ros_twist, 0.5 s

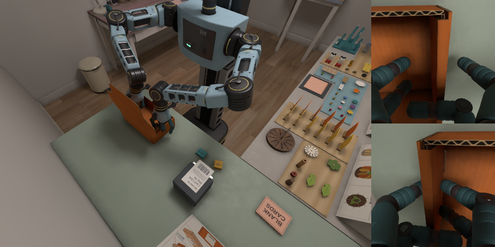R 480 -115 41, 16 -23 -96, 0 97 -23, 10, tips 19 -10 131, 19 16 130, -19 14 128, -19 20 85. L 478 108 44, 16 9 -98, 0 100 9, 57, tips 17 38 131, 19 -35 127, -19 -37 131, -19 -19 93. Base. Camera 752 515 752, -43 -40 -81, -68 73 0

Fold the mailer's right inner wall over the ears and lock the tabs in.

right_twist: {linear: {x: 0.000, y: 0.000, z: 0.000}, angular: {x: 0.00, y: 0.00, z: 0.00}}
right_gripper: {position: 0.059}
right_thumb: {thumb_x: 0.000, thumb_y: -0.040, thumb_z: 0.000}
right_index: {index_x: 0.000, index_y: 0.027, index_z: 0.000}
right_middle: {middle_x: 0.000, middle_y: 0.038, middle_z: 0.000}
right_ring: {ring_x: 0.000, ring_y: -0.011, ring_z: 0.009}
left_twist: {linear: {x: 0.000, y: -0.001, z: 0.000}, angular: {x: 0.00, y: 0.00, z: 0.00}}
left_gripper: {position: 0.057}
left_thumb: {thumb_x: 0.000, thumb_y: 0.000, thumb_z: 0.000}
left_index: {index_x: 0.000, index_y: 0.000, index_z: 0.000}
left_middle: {middle_x: 0.000, middle_y: 0.000, middle_z: 0.000}
left_ring: {ring_x: 0.000, ring_y: -0.005, ring_z: -0.002}
cmd_vel: {linear: {x: 0.000, y: 0.000}, angular: {z: 0.000}}
